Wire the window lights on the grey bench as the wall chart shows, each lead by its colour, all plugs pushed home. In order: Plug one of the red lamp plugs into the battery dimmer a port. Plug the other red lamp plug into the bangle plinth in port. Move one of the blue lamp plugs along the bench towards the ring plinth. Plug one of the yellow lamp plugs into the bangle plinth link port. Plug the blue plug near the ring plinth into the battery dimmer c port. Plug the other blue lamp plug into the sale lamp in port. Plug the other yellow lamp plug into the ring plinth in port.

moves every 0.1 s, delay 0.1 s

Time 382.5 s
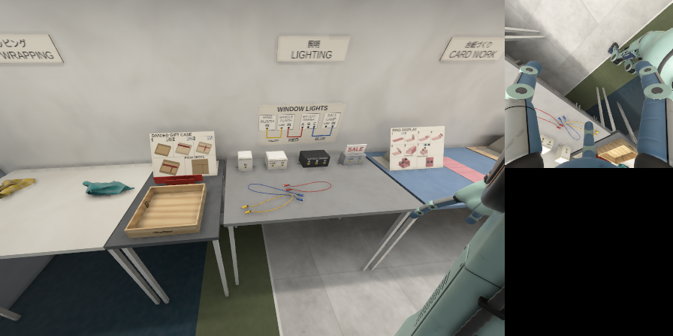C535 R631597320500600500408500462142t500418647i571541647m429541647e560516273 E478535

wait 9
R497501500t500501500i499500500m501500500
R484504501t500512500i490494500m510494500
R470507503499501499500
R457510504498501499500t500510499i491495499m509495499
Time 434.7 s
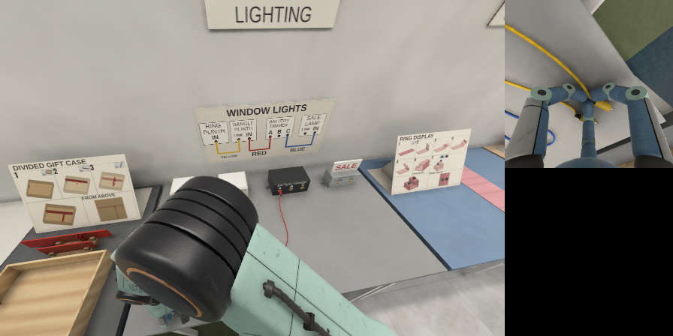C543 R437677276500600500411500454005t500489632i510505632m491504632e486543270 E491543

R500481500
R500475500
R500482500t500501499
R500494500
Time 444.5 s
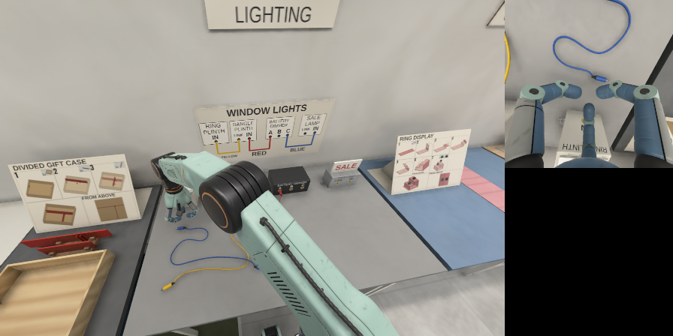C543 R428656343499599486400500507025t500480633i518510632m482510633e491564299 E491543

hold
R500500500
hold
R500502500500500500500
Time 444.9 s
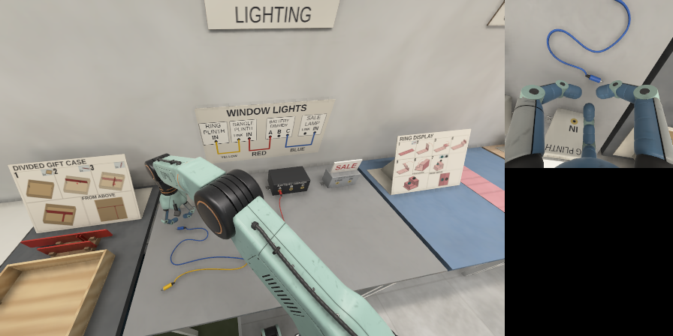C543 R425657343500599486400500499025t500480633i518510632m482510633e489568299 E491543

R501515498500497500500
R502530496500493500500
R502537495499492500500
R502536497500494500500
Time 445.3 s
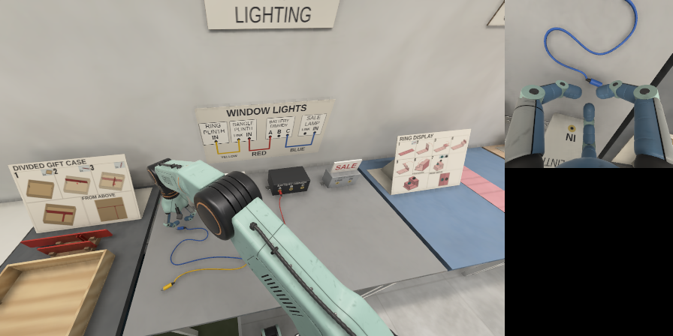C543 R425664342501599486400500494025t500480633i518510632m482510633e488570300 E491543

R501528499500497500500
R500519499500499500500
R500510500
hold
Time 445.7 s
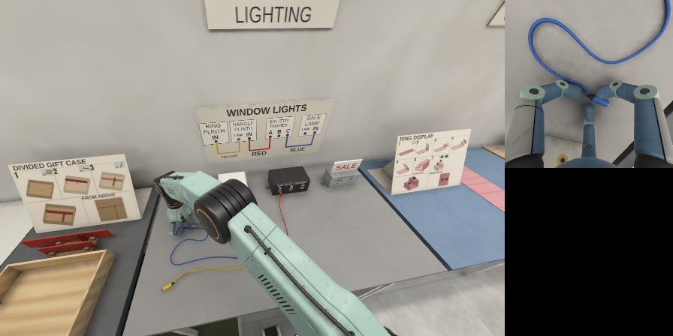C543 R426676341502599486401500488025t500480633i518510632m482510633e486577301 E491543

hold
R501500499t500505500i496498500m504497500
R502499499501500500500
R501500500504500501500t500504500i496498500
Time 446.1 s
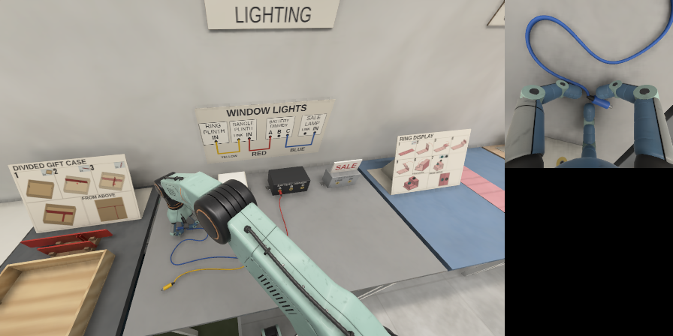C543 R426677341502599486401500488022t500481633i517510632m484510632e486577301 E491543

R500500500507500501500t500504500i496497500m504498500
R500501500509500500500t500504500i496497500m504498500
R500501500509500501500t500504500i496498500m504498500
Rt500500499i498499499m501499499
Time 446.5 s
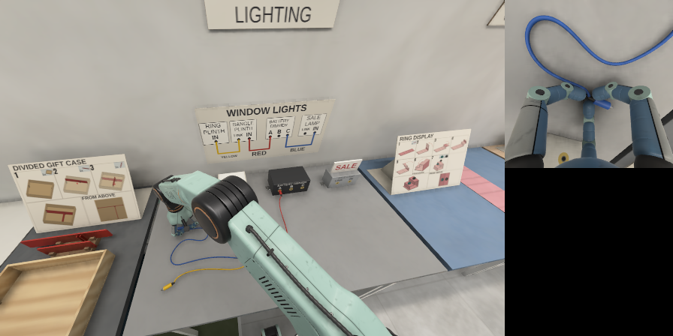C543 R426677341501600495401500488011t500487633i512507633m488507633e486572299 E491543

R500500500t500502498i495498497m504498497
R500497500t500503498i495497497m505497497
R500491500t500502499i496499498m503499498
R500481500t500501500m503499499
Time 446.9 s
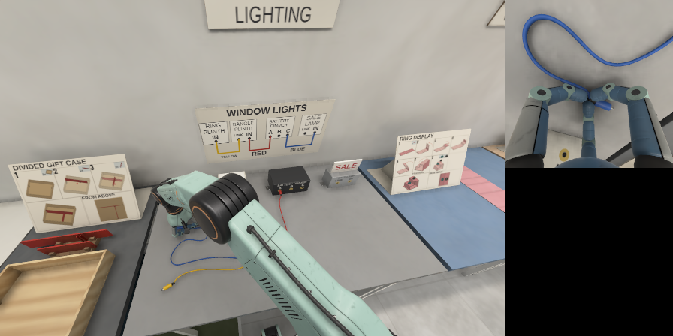C543 R426677341500600499401500488006t500490631i510505632m490505631e487569298 E491543

R500474500
R500482500i497499498
Rt500501500
Ri496499498
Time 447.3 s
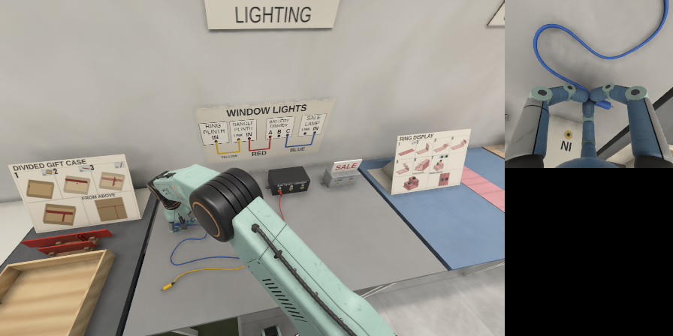C543 R426668342500600500401500488005t500490631i510505632m491505632e488564297 E491543

hold
hold
Rt500502499m504499498
hold
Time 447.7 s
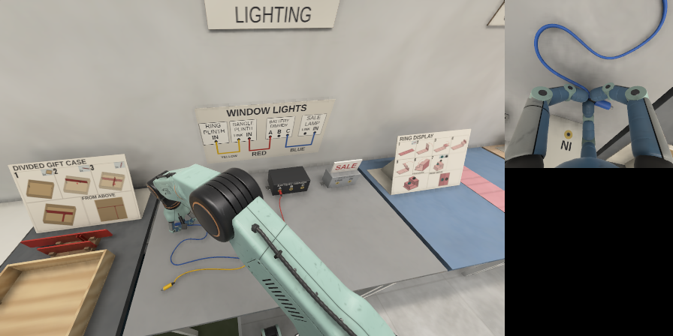C543 R426668342500600499401500488005t500490632i510505632m491504632e488564296 E491543

R504496499500503500500
R516487498500511501500i495498497
R530479497500518501500
R542476497501523502500m504498498
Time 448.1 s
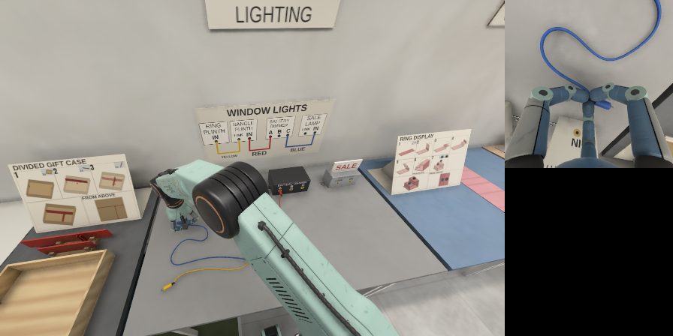C543 R431665341499600500400499500004t500491631i510505632m491504632e491560296 E491543

R548479496501526502500
R551483497500527501500
R552486498500527501500t500502499
R552488499500527502500
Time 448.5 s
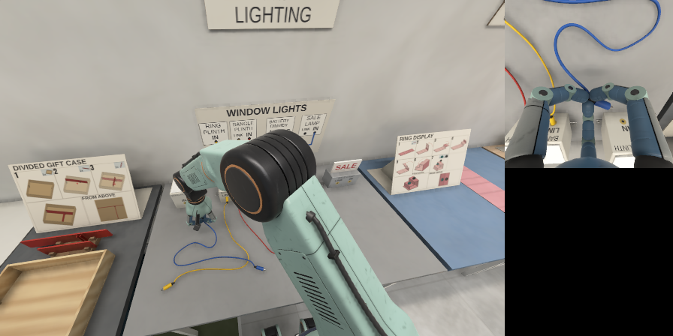C543 R453656340496600502408495538004t500491631i510504632m491504632e505542293 E491543

R554489500500527501500m505499498
R554491501501527501500
R555493501501527501500
R554495502501526500500
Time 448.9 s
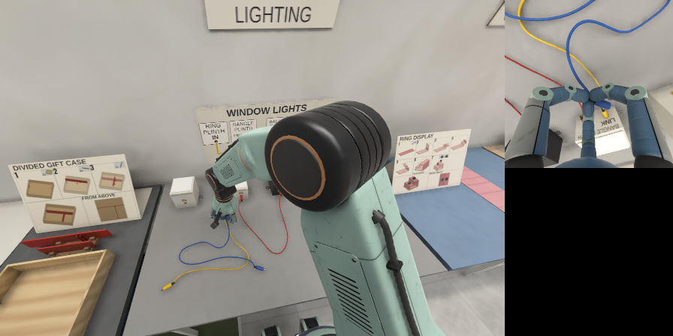C543 R477652340494600506432492573004t500491631i510504632m491504632e519530289 E491543

R553497504501526500500
R554499505502527500500
R554500506502525500500
R554502508501519500500
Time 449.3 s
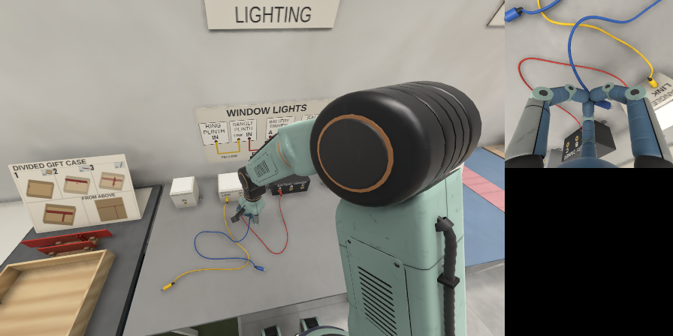C543 R501651342496599510466489594004t500491631i510504632m491504632e531524286 E491543

R554504510501512499500
R554505511501506499500
R552507512
R552509514
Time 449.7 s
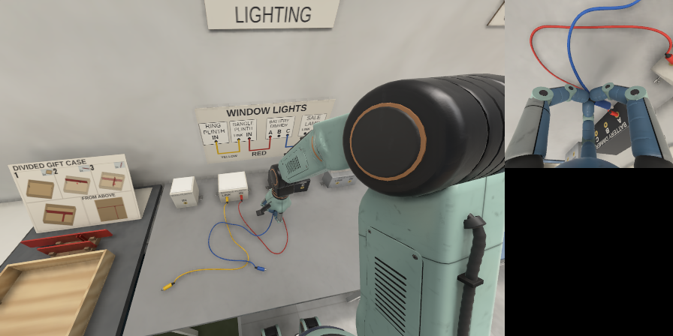C543 R524652347497599512482488598004t500491631i510504632m491504632e540523286 E491543

R551511518
R549513521
R547515523500500499500
R544517527
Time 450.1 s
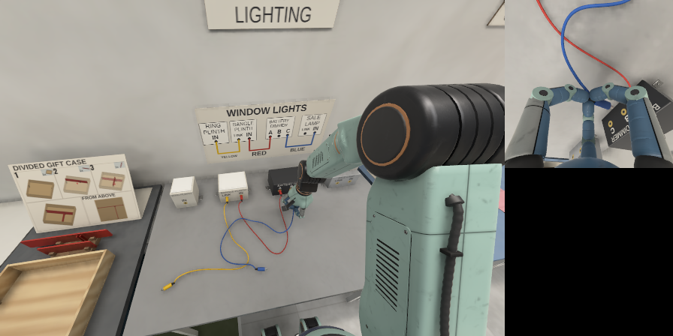C543 R547658355497599511482488598004t500491631i510504632m491504632e548526293 E491543

R539519532
R531520536
R521518537
R510514534
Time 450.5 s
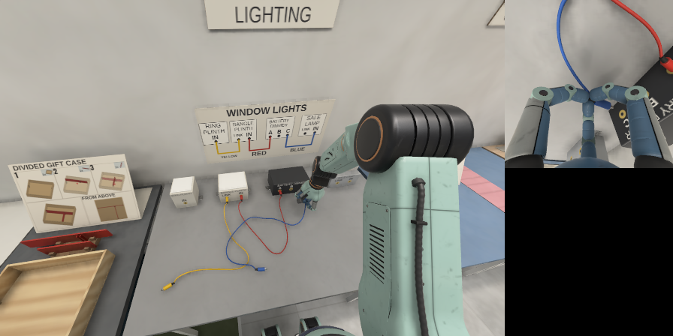C543 R562666370497599511482489598004t500491631i510504632m491504632e555536305 E491543

R503510526
R500505513
hold
R499499500
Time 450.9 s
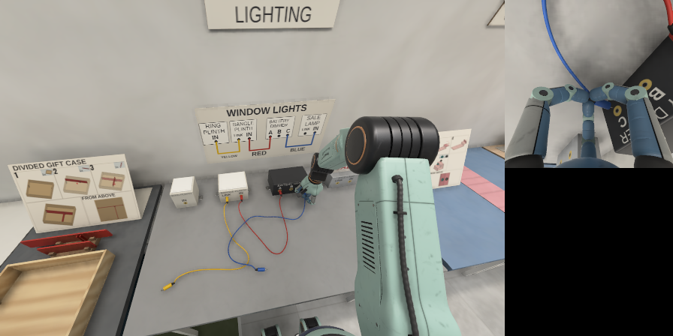C543 R564670379498599511482489598004t500491631i510504632m491504632e557544312 E491543

hold
hold
R501501503
R503501506499501500500
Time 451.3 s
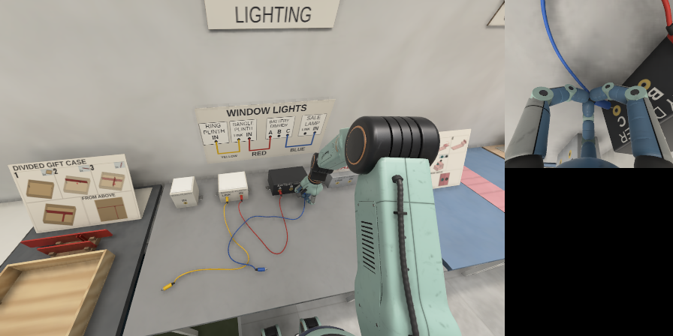C543 R564669379498599511482488598004t500491631i510504632m491504632e557544312 E491543

R502501507
R500501506
R499500506
R499500506
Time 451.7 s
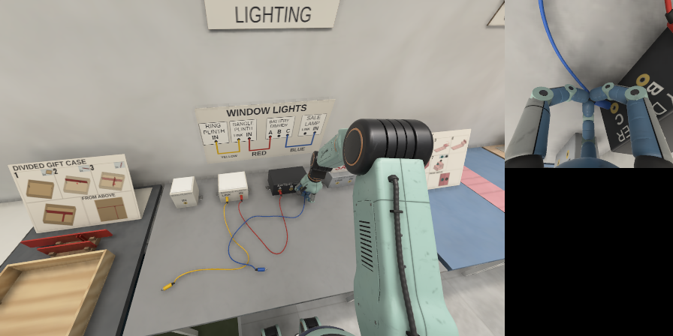C543 R564670382498599510483489598004t500491631i510504632m491504632e557546314 E491543

R499500508
R498500509
R498499511
R498499513
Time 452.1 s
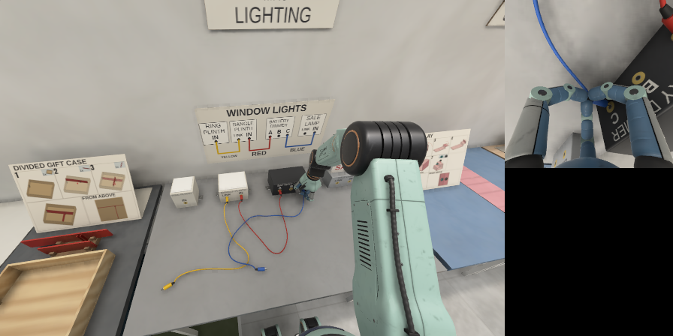C543 R563670384498599510483490598004t500489632i510502632m491501631e557548316 E491543

R498499514i495501498
R498499515
R498499515m505505499
hold
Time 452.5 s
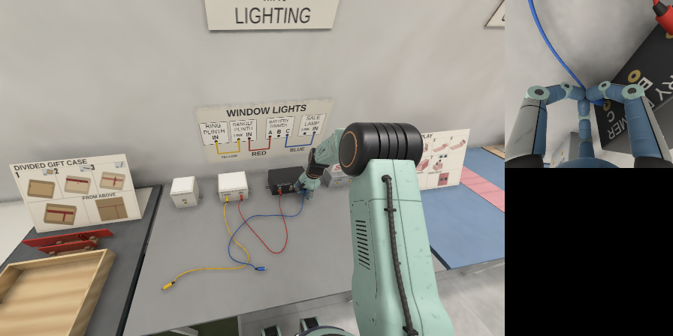C543 R563669386498600509483490598008t500485634i510498631m490497631e557549317 E491543

R499501510
R500501507
R500501507
hold
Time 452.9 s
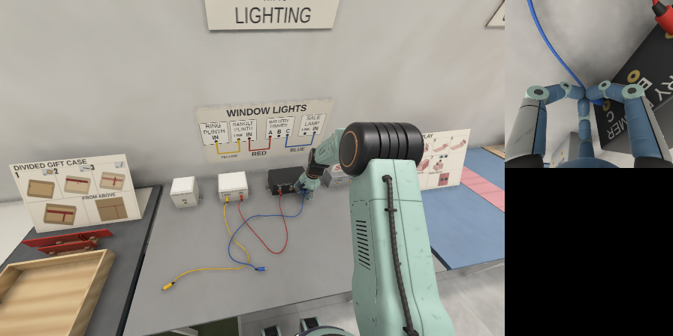C543 R563669386498599510483490598009t500484634i510498631m490497631e557549316 E491543

R500500508
hold
R500500506
R501500498
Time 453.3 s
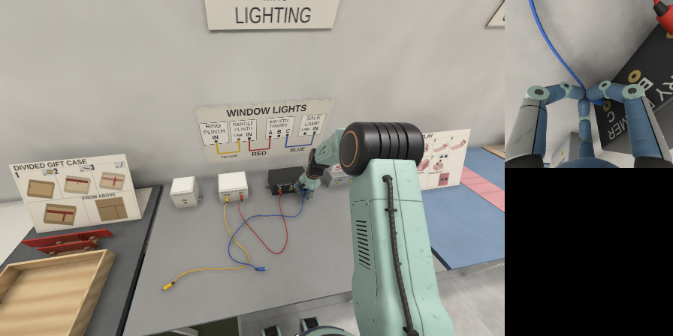C543 R563669386498599510483490598008t500484634i510499631m490498631e557549316 E491543

R503500488
R505501477
R506501468m504501498
R505502465t500502499i496500499m503501499
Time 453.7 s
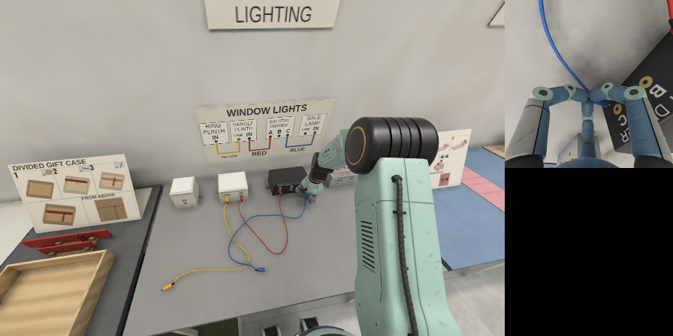C543 R565670377498599511483489598003t500491632i509503632m491503632e557545312 E491543

R505503465
R506504465
R506505467
R505509470
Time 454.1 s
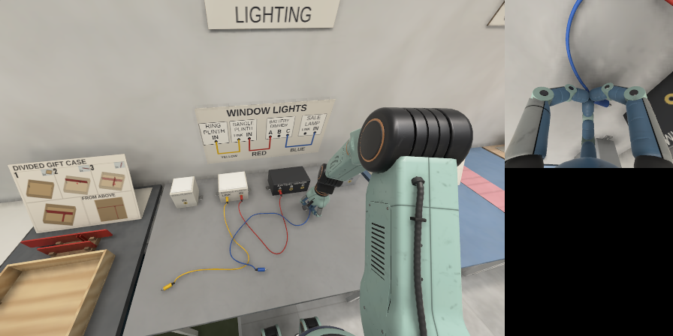C543 R568671362498599511483489598003t500491632i509504633m491504633e559538307 E491543

R504511474t500499500i499500499m501501499
R503511483
R502510492
R500507497t500501499i496499498m504499498
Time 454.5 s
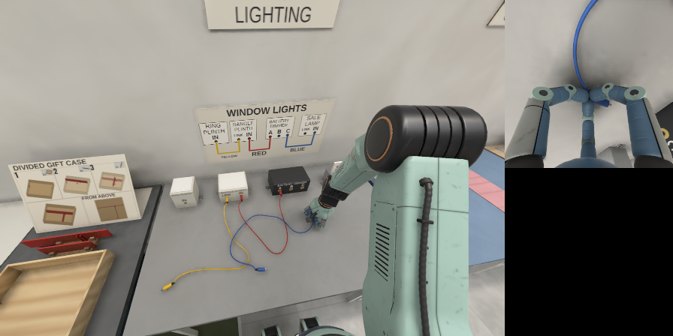C543 R569676353498599511483489598004t500491632i509504633m490504633e560537305 E491543

Rt500502499
R500500500t500500501i499500500m501501500
Ri499501500
Rt500492501i505504500m496505500
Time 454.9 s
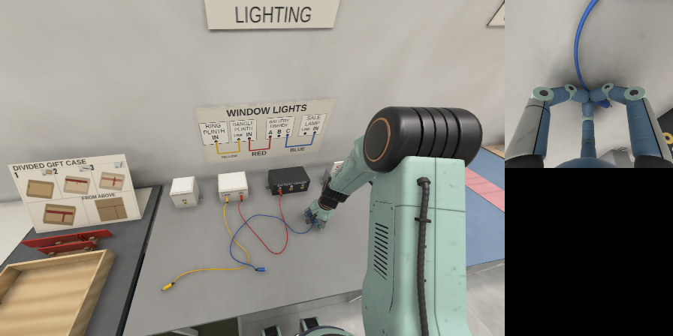C543 R569677352498599511483489598004t500491632i509504633m491504633e560538306 E491543

Rt500489501i509507500m491508500
Rt500491500i510507500m490508500
Ri506503500m495503500
Rt500497500i501500500m499500500
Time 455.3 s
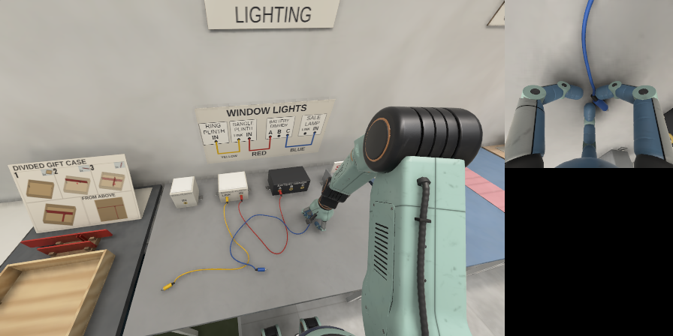C543 R569677352498599511483489598024t500481632i518511633m482511632e560538306 E491543

Rm501498500
hold
R500499500
R500496500
R500486500t500501500
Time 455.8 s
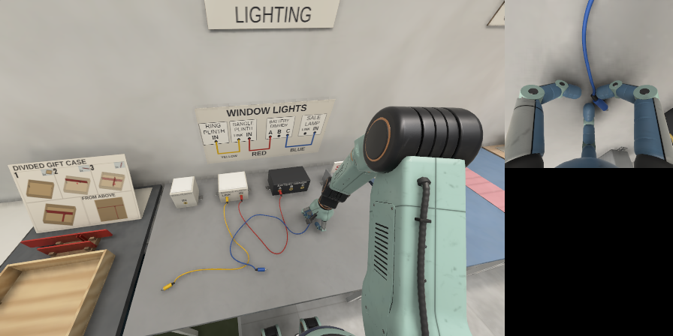C543 R569676352498599511483489598025t500479632i517510632m483510632e560538306 E491543

R501475501499500501500
R503468503495500505500
R505465505491499508500
R506470507492499507500
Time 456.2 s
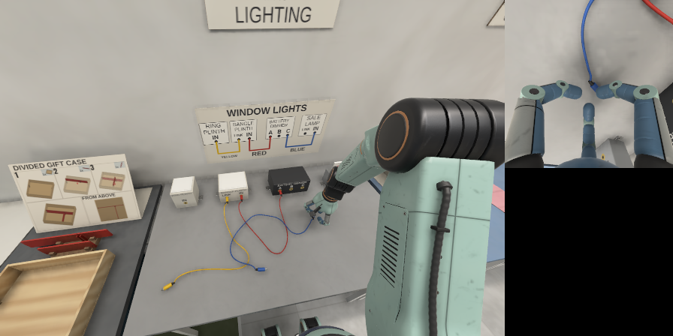C543 R570665353493600506483493598024t500480632i517510632m483510632e560533301 E491543

R505478506494500506500
R503488503496500504500
hold
hold
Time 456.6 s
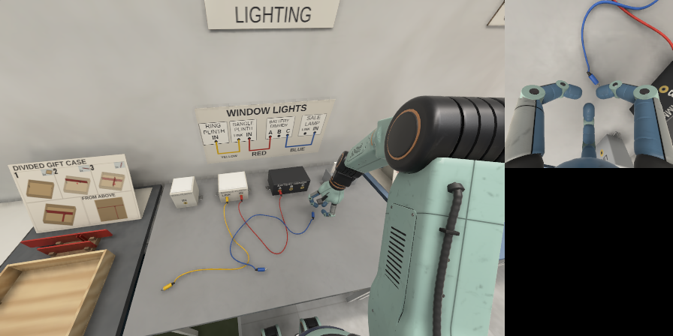C543 R571657355486599498483500598024t500480632i517510632m483510632e562531299 E491543

hold
hold
R497506499500506500500
R495513498500512500500
R494517497500514500500
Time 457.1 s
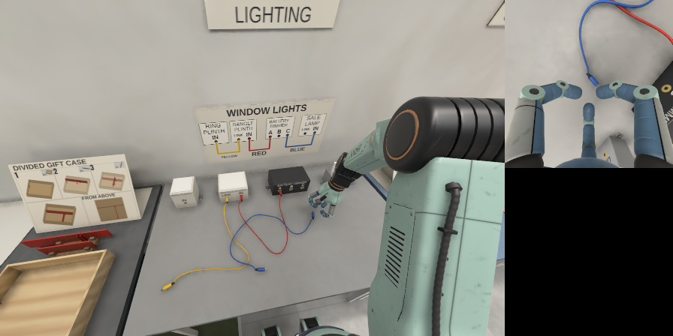C543 R571659355486599499489500599024t500480632i517510632m483510632e562532299 E491543

R494518497500515500500
R495518498500516500500
R496519498500515500500
R498522499500511500500
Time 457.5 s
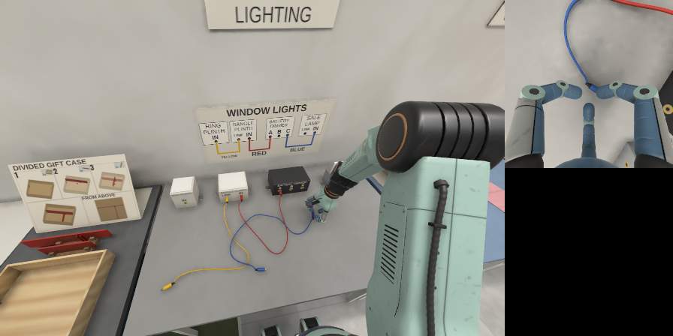C543 R568667354486599502512500599024t500480632i517510632m483510632e562534302 E491543

R499523499500507500500
R499520500
R500515500
R500508500
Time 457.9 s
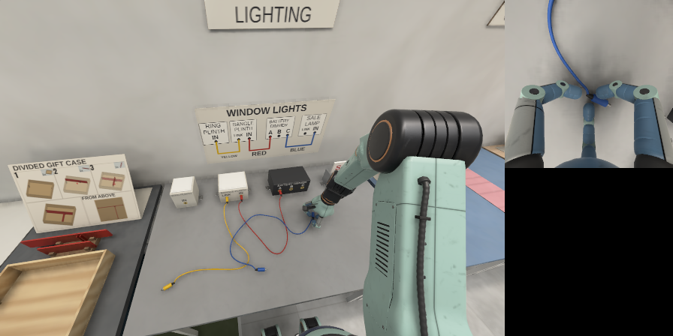C543 R568676353486599503521500598024t500480632i517510632m483510632e563539307 E491543

R500503500
hold
hold
R500500499500500499500t500504500i496497500m503499501
hold
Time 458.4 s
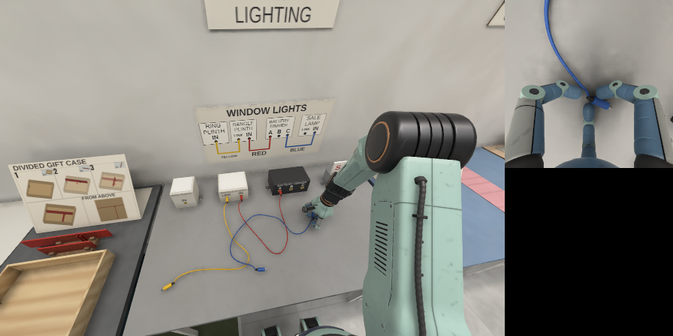C543 R568677354487599503521500598023t500480632i517510632m484509631e563541308 E491543

R500500499499500496500t500504500i496497500m503498501
R500501499498500493500t500504500i496498500m503498501
R499501500498500492500t500504500i496498500m503497500
R500501500498500492500t500504500i499500500m499500500
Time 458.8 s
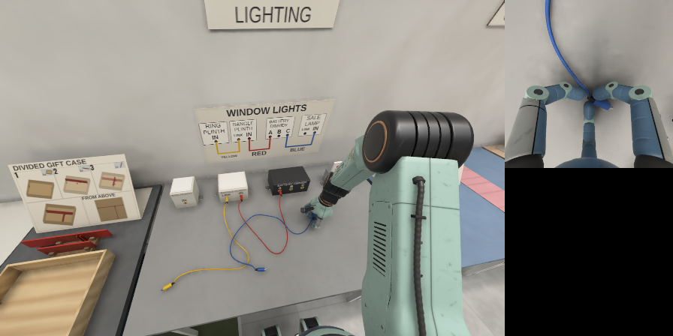C543 R568677353493600502521500598014t500485632i513507633m487508632e561540308 E491543

R500501500499500495500t500499500i499500499m500499500
Rt500501499i496498498m504498498
R500497500t500502498i495497497m506497497
R500491500
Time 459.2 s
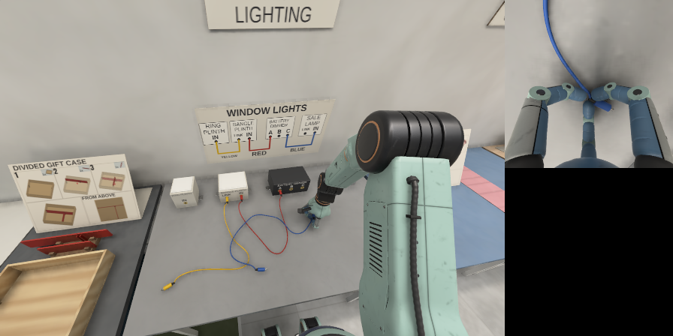C543 R568677353500600500521500598010t500488632i511506632m488506632e559540309 E491543

R500481500i496498498
R500475500
R500482500
hold
